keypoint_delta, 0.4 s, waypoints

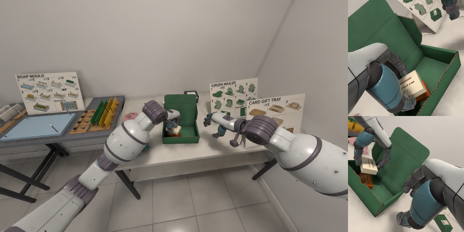R 205 485 430, -15 94 30, -43 -34 83, 50, tips 21 22 153, 30 93 154, 6 93 154. L 0 536 491, 4 100 7, -47 8 -88, 49, tips 21 -23 153, 30 -92 154, 6 -92 155. Base. Head 4 42. Camera 1432, 0 67 74, 100 0 0

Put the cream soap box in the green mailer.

R500500500498499504502502496t500499500i500500500m500501501 L505549526504498509490503483t502481497i500512498m500507499 B500500500
